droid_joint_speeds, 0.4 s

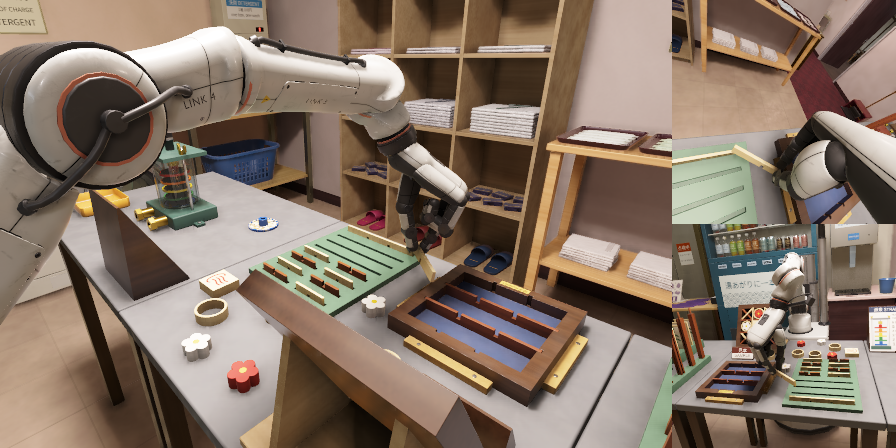R joints -8 40 58 -47 77 37, 810 35 85, -10 9 -99, 71 -69 -13, 0, tips 22 53 177, 23 76 178, 9 65 89, -15 61 80, -31 60 72. Torso joints 303. Base. Camera 237 -324 416, 64 65 -40, 71 -71 -2

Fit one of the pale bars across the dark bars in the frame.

[0.20, 0.10, -0.20, -0.12, 0.47, 0.20, 1.00, 0.000, 0.000, 0.000, 0.000, 0.000, 0.000, 0.000, 0.000, 0.000, 0.000, 0.000, 0.000, 0.000, 0.000, 0.000, 0.000, 0.000, 0.000, 0.000]
